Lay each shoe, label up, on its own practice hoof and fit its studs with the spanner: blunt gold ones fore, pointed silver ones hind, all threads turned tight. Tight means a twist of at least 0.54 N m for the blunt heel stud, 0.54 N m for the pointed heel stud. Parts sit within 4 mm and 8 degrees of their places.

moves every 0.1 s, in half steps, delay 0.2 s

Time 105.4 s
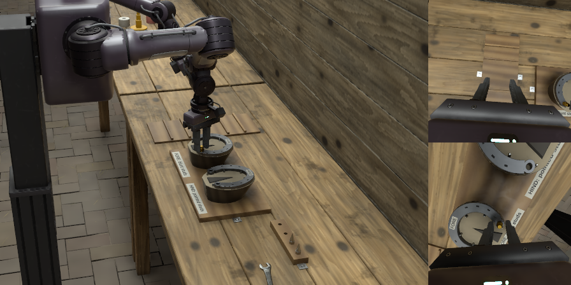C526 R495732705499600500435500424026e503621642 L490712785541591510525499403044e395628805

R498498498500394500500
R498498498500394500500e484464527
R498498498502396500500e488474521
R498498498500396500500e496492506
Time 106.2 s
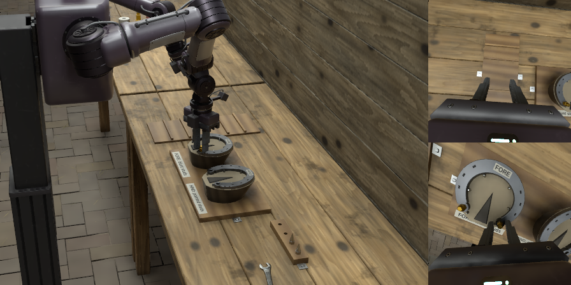C526 R495732705500600500578500438026e499610649 L490713785541591510525499403044e395628805

R498500498500396500500e496496506
R498498498500394500500e502506498
R498498498500394500500e502504498
R500498498500396500500e498500504
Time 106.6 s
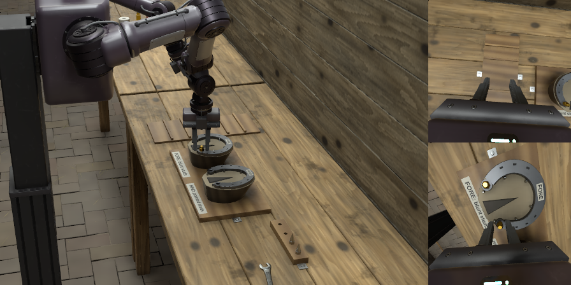C526 R495732705500600500600500503026e498610650 L490713785541591510525499403044e395628805

R500500498500394500500e500502502
R498500498500394502500e502508500
R498498496500402500500e500500500
R498498496500440500500
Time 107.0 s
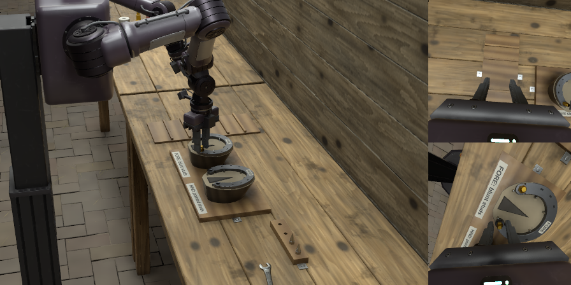C526 R495732705500600500559500581026e499610649 L490712785541591510525499403044e395627805

R498498498500478500500
hold
hold
R500500496500502500474
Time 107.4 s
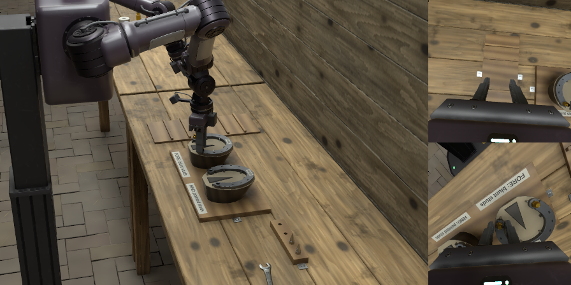C526 R495732705500600500525500597026e498610650 L490712785541591510525499403044e395628805

hold
hold
R498498498
hold
hold
